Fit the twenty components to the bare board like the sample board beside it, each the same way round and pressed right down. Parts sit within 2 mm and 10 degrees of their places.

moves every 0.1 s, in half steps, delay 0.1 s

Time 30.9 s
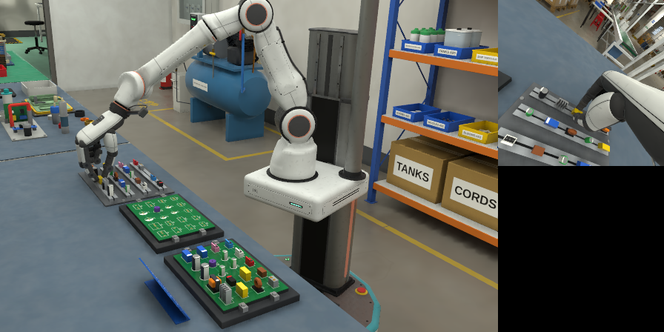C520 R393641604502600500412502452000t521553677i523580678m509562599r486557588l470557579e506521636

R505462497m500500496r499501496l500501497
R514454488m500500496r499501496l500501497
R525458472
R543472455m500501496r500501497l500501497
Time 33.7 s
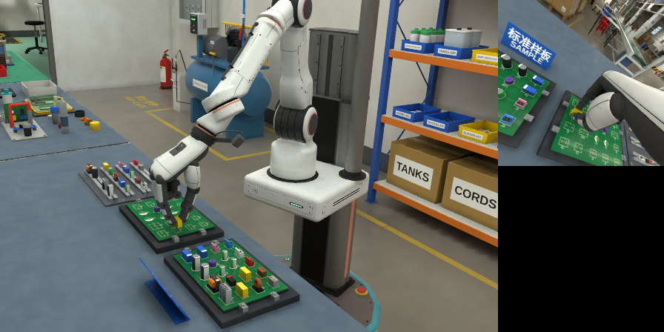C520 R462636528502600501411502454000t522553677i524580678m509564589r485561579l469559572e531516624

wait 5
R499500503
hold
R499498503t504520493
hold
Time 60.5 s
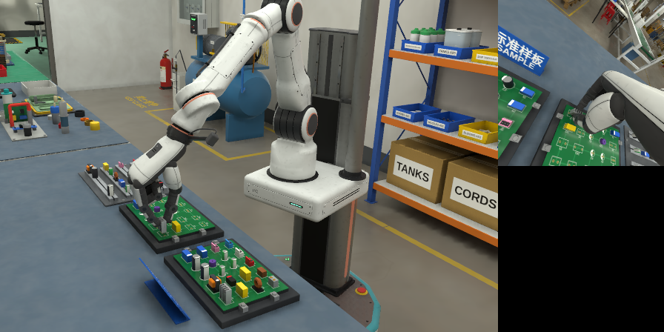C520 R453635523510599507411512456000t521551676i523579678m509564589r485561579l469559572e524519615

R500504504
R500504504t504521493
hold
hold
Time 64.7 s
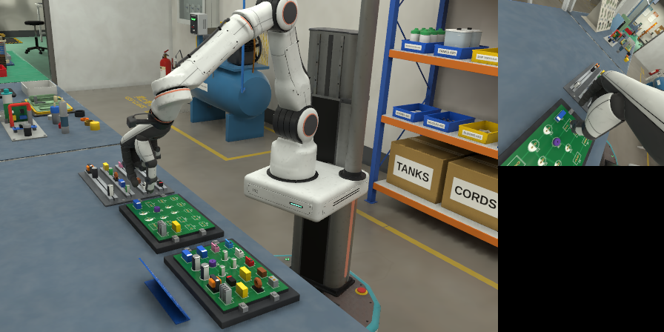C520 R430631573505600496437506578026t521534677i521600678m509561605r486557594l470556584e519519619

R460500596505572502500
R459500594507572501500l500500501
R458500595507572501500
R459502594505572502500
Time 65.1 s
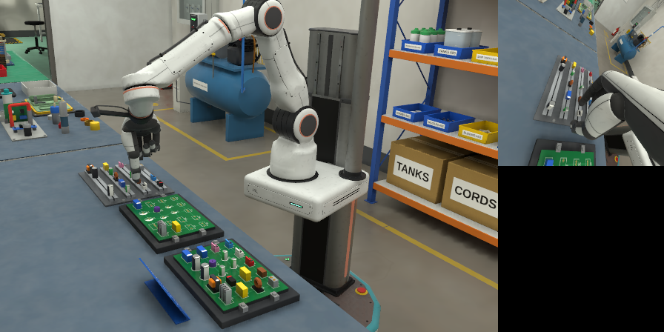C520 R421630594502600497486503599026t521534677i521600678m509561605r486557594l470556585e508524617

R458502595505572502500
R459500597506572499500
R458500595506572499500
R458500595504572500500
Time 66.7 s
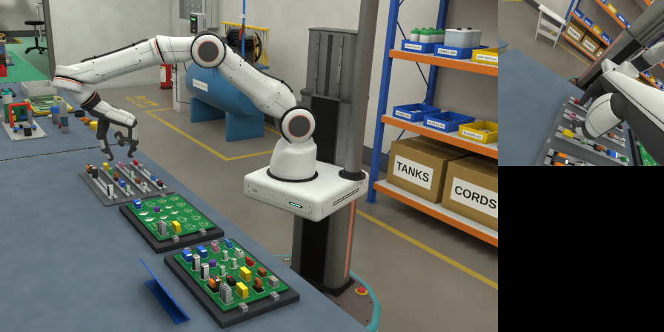C520 R400635640502600503588497548026t521534677i521600678m509561605r486557594l470556585e472547631

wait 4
R503498498
hold
hold
R503498501
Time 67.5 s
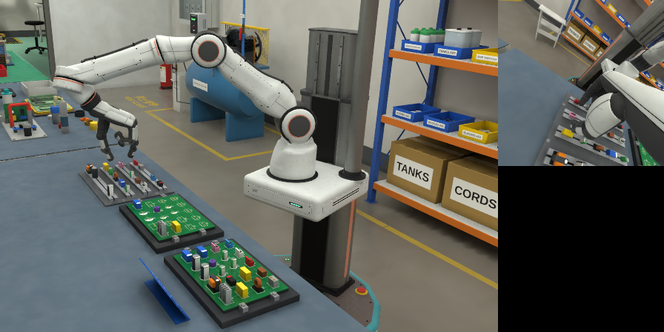C520 R400635639502600503588497548026t521534677i521600678m509561605r486557594l470556585e472547631

hold
R503500501t500503500i500496500
R502512499t500505500i500494500
R500524500t500505500i500494500
R500528500t500505500i500494500
R503524501t500504500i500494500
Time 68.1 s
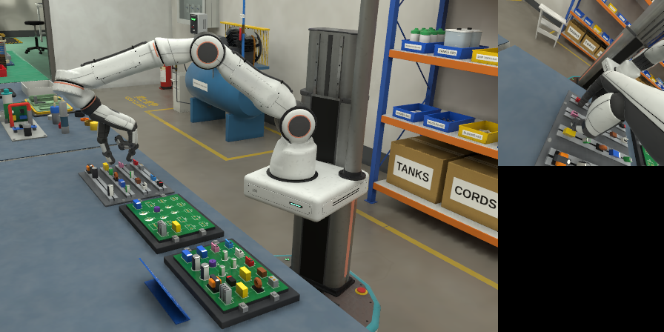C520 R400640639503600503588496548017t522539677i522594678m509562605r486557594l470556585e471549631

R503512501t500504500i500494500
Rt500504500i501493500
Rt500504500i501493500
Rt500505500i501493500
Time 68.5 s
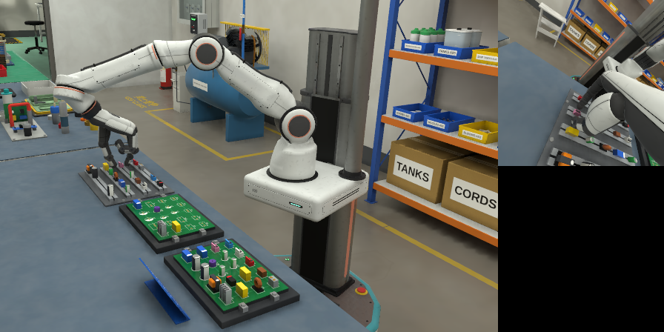C520 R400641639502600503588497548008t522544677i523585679m509562605r486557594l470556585e471549631

Rt499505500i500494500
Rt499505500i500494500
R503498501t500505500i501493500
R505500502t500505500i500498499
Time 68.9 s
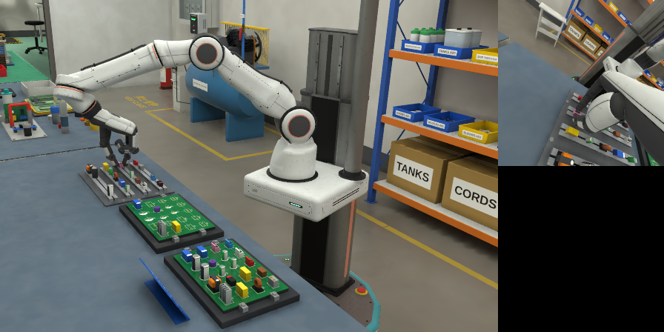C520 R400641639502600503588497548000t521549677i523580680m509562605r486557594l470556585e471549631

Rt500504499i501493498
Rt501510496i502488495m500500497r500501497l501500497
Rt502516494i503481493m500499495r500500496
Rt502518494i503481493r500500496l501501496
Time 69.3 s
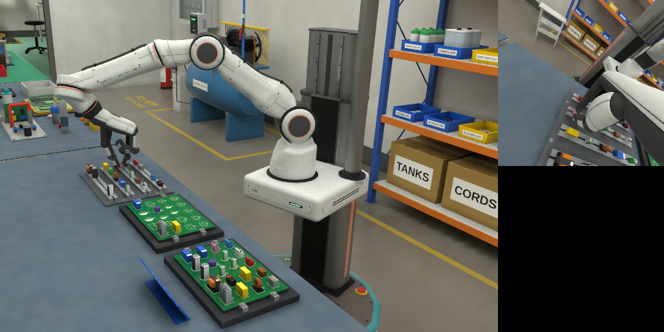C520 R401642640502600503588497548000t521550676i523578678m509562603r486557591l470556582e471549631

R502494499m500500495r500500496l501501496
R502490499m500500495r500500496
R504480495r500501496l501501497
R509466488m500500496r500501496l500501497
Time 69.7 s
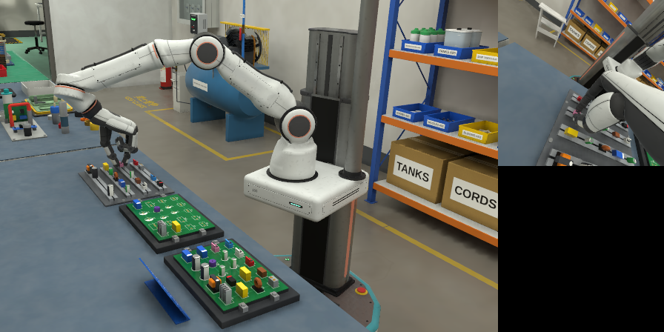C520 R401640639502600503587497548000t521551676i523578679m509561597r486557587l470557578e472548631

R519462473m500500496r500501496l500501497
R533470453
R544482436m500501496r499501496l500501497
R552490422
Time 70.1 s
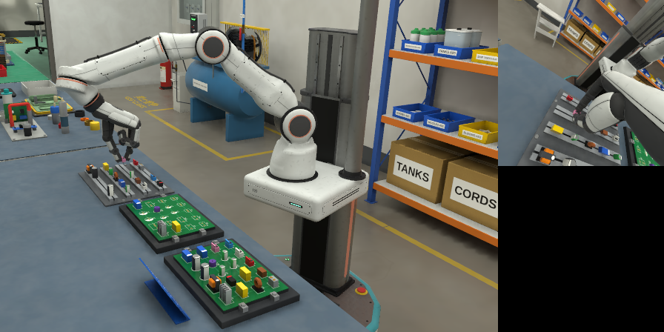C520 R407634630502600503587497548000t521550676i523578679m509562592r486558582l470558575e477542627

R558496412500502500500
R560498411m500502498r500502499l500501499
R559498414499502498500
R558498412
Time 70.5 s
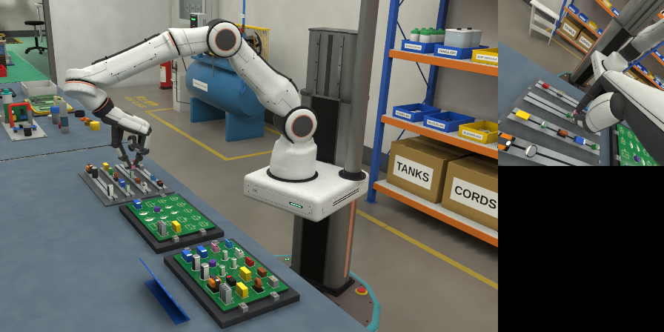C520 R419633611501600504588497547000t521550676i523578679m509564590r486560580l469560573e484537621

R556498413m500500499r499502499
R558498412497502499500
R560498411
R558498412
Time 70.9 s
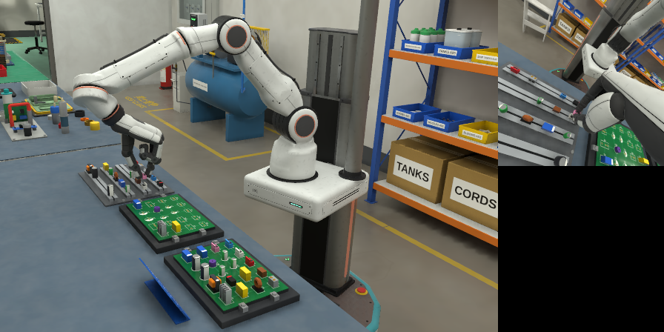C520 R431633592501600504588497547000t521550676i523578679m509564589r485561579l469560573e490535614

R559498414499502498500
R555500418
R546504430
R533508449
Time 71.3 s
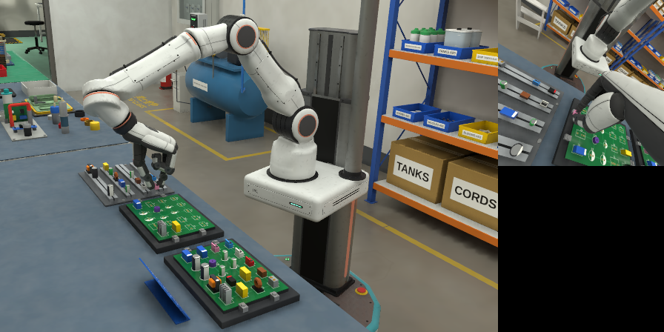C520 R443634574501600505589497546000t521550676i523578679m509564589r485561579l469560573e494534608

R521510468
R510510485
R502506496
R501502502
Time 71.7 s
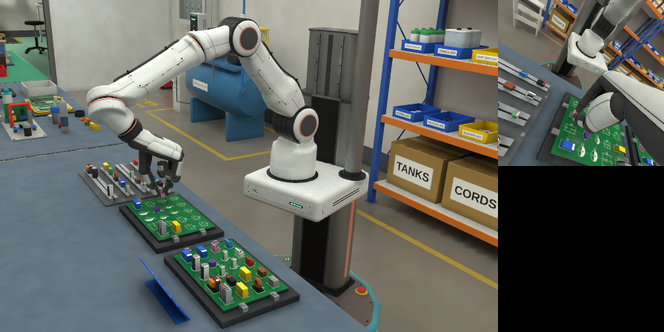C520 R446636569502600504589497546000t521550676i523578679m509564589r485561579l469560573e495535605

hold
hold
hold
hold
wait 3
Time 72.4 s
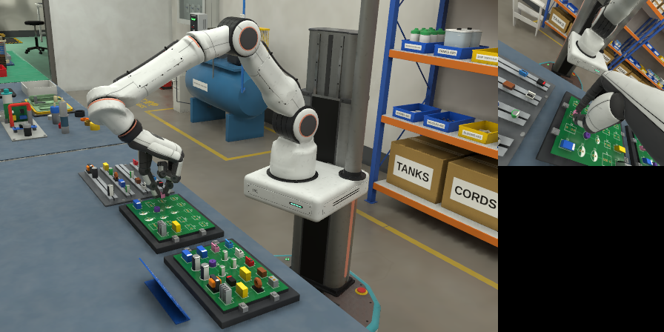C520 R446636569502600503589497546000t521550676i523578679m509564589r485561579l469560573e495535606

hold
R499500503
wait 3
R501504502497500499500
R499508503496500498500
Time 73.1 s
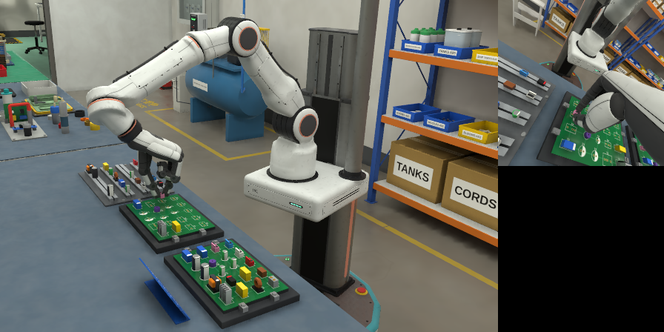C520 R446637570502600503589497546000t521550676i523578679m509564589r485561579l469560573e495535606

R500510504
R499508503
hold
R500504500t504518494
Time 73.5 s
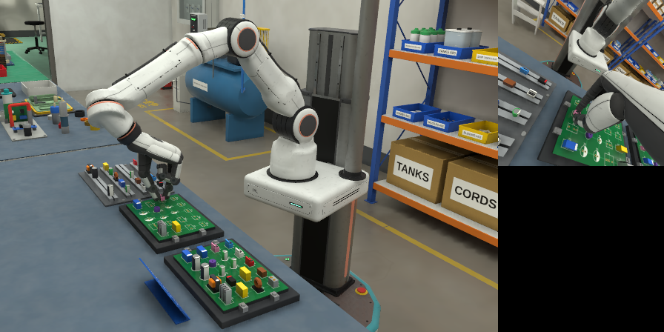C520 R446638570503600502589496546000t521551676i523578679m509564589r485561579l469560573e494536606

hold
R501502502
hold
hold
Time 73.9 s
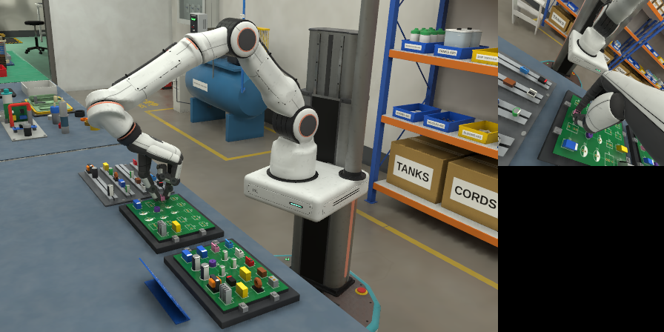C520 R446639570503600502589496546000t521551676i523578679m509564589r485561579l469560573e494536606

R503504501
R503506501
R503508501
R503508501
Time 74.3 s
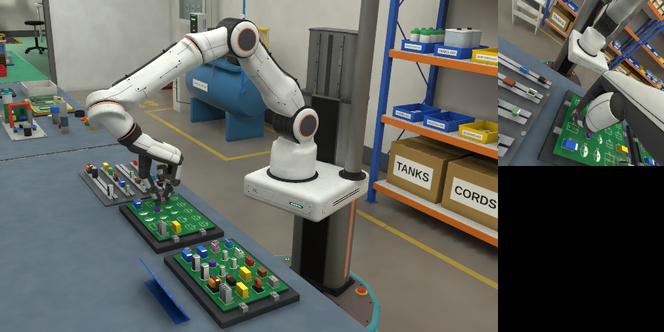C520 R446639570503600502589497546000t522551676i523578679m509564589r485561579l469560573e494536606

hold
R500508500
hold
hold
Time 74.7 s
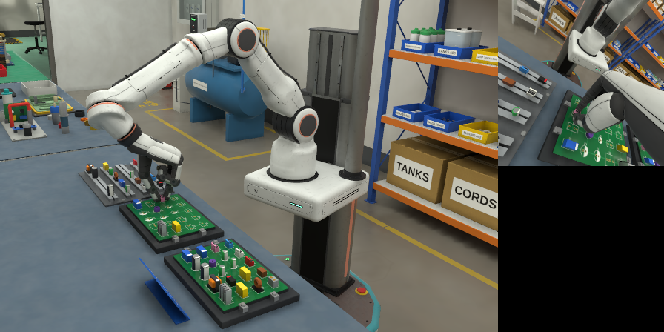C520 R446639570503600502589496546000t522551676i523579679m509564589r485561579l469560573e493536605

R501502502t502512496i503485495
R502498503t501504499i501495499
Rt500499500i500501500
R501496502t500499500i499501500
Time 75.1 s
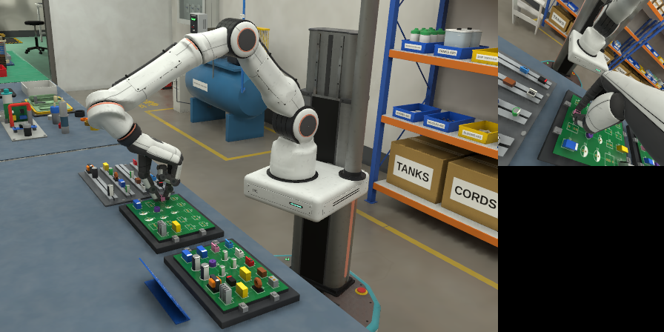C520 R446639570503600502589497546000t521550676i523580679m509564589r485561579l469560573e494536606

R497488499t500498500i499502499
R494482497t500498500i499502500
R494486497t501496500i500504500
R497494499t501498500i500503500
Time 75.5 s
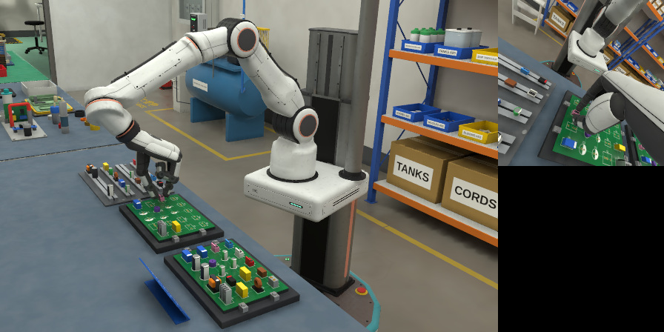C520 R445636569503600502589497546005t521548676i522582679m509564589r485561579l469560573e494536606

Rt501500500i499504499m500500503r500499502l500499502
Rt499502500i499503499m500495506r500500505l501497507
Ri500495500m500497516r501496514l502496512
Rt499504500i500495500
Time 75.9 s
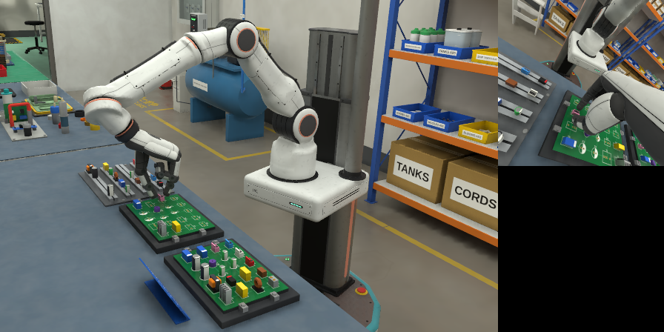C520 R445636569503600502589496546004t521548676i522585678m509560596r486559586l469557579e493536605

Rt500504500i501494500
Ri501493500
Rt500503500
Rt500503500i500499499
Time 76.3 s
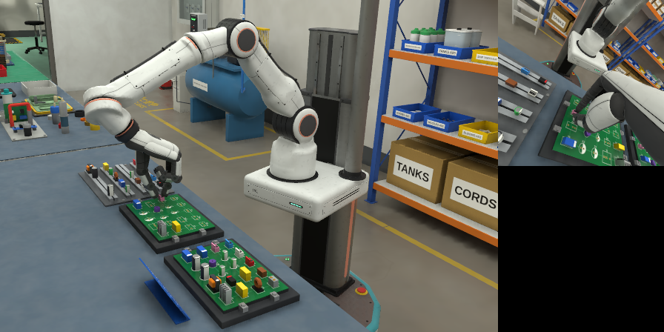C520 R445636569503600502589496546000t521552676i523577679m509561605r486557594l470556585e493536606

Rt500504500i500502499
Rt500502499i501494498
Rt501505498i502489498m500500498r500501498l500500498
Rm500500496r500501496l500500496
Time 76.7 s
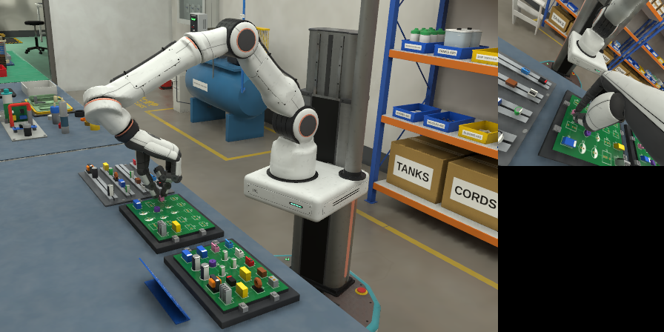C520 R445636569503600502589496546000t521554676i524574678m509561605r486557593l470556585e493536605

Rm500500496
Rt500503499m500500496r499500496l500501497
hold
R500506500m500501498
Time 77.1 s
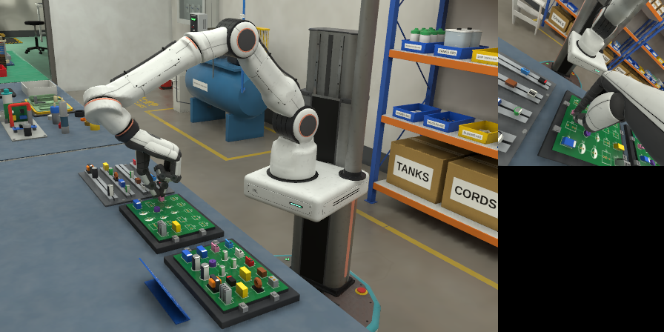C520 R445636569503600502589496546000t522555676i524572678m509561600r486558588l469557580e493536605

R500512500l501500499
R498516501r500501499
R497518499t500505499i500494498m500500499l501500499
R497522499i501493498m500500498r500501498l500500499
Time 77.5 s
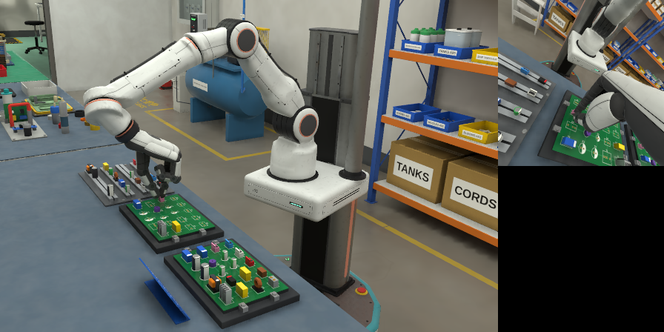C520 R445637569503600502589496546000t521555675i524573678m509562599r486558587l470557579e493537605

R498522497t500506499i501491497m500500497l500500498
Rr500501498
Rt501502500i501494498
Rt501502499m500500501r500500501l501500500
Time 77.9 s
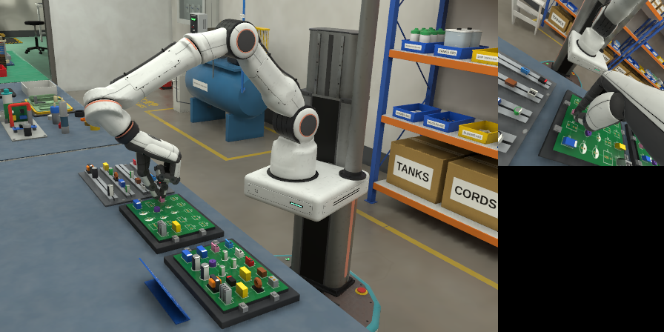C520 R445637569503600502589496546000t521556676i524573678m509562596r486559585l469557578e493537605

Rl501500501
R498522497m500500502
R498526497r500500501l501500501
R497530495m500500502
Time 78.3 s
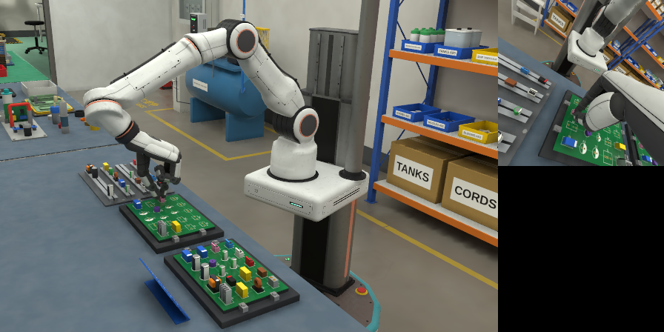C520 R445637569503600502589496546000t522556675i524573678m509562598r486559587l470557579e493537605

R497532495r500499501l500500501
R496536493
hold
hold
R497516499t500501500i500496499
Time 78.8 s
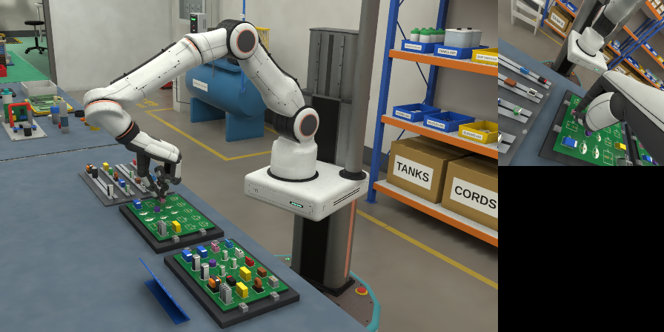C520 R445638569503600503589496545000t522556675i524573678m509562599r486558588l469557579e493537605

R499500503t499500500i500499500
R499496503t500499500i500501500
Rt500498500i500502500
Rt501497500i500503500
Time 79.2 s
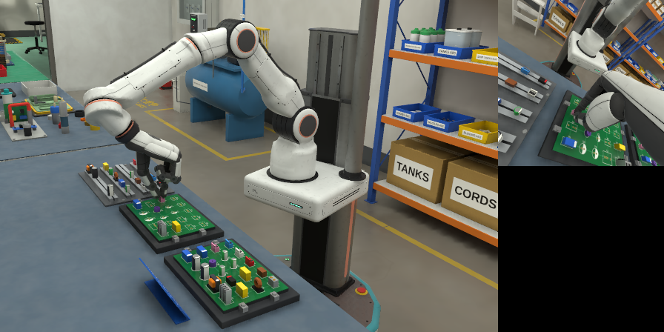C520 R445637569503600502589496546000t521555675i524574679m509562599r486558588l469557579e493536605

R500498500t501497500i500504500
R500494500t500490501i498517500m500500502r500500502l500499502
R498490501t500484501i497525497m500500504r500500503l500500502
R498482505t499480501i497529496m500500505l500500502
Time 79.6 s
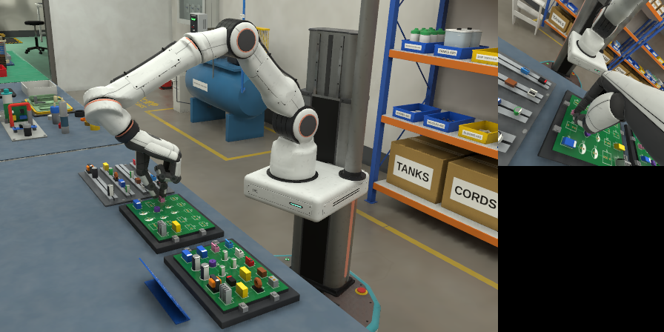C520 R445636569503600502589496546002t522548676i523581679m509562600r486558589l469556581e493536605

R496476514i499516499r500500503l501500502
R489480534t500494500i500504502m499500502r500500503l501500502
R478490554t501500500i500497502l501500502
R467498576t500502500m500500501l501499502
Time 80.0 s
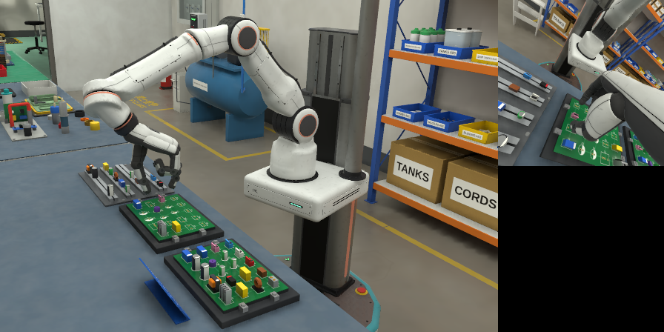C520 R443632574503600502589497546028t521532676i522602678m509562604r486558593l470556583e494534609

R462500591t500501500r500499501
R460500599m500500501
R457500603503498501500
R458500600
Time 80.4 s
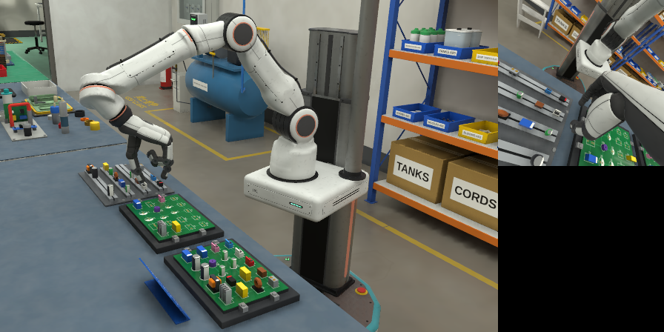C520 R434632593503600501589497546026t521534676i521600678m509562605r486557594l470555585e491533617

R459498602
R459498602
R459500602504498502500
R459500602
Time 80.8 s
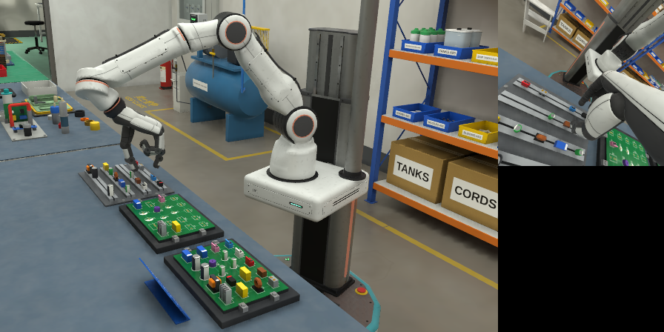C520 R424632615503600501588497547026t521534676i521600678m509562605r486557594l470555585e488533625

R460498599
R459500597
R462504591
R471508570
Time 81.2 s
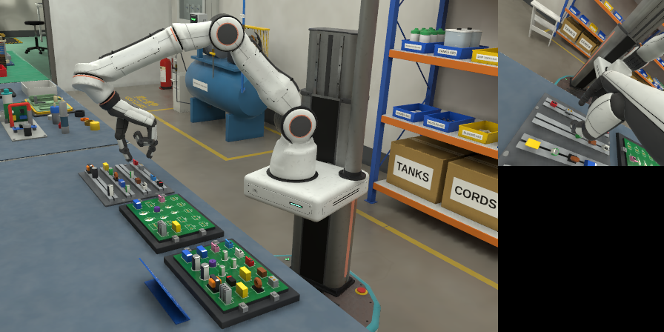C520 R415632636503600502588497547026t521534676i521600678m509562605r486557594l470555585e483536632

R479510551
R490510527
R497508511
R499506503
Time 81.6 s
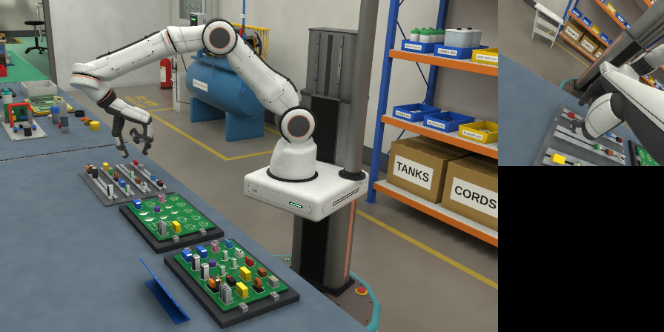C520 R411635646503600502588496547026t521534676i521600678m509562605r486557594l470555585e480538634

hold
hold
hold
hold
hold
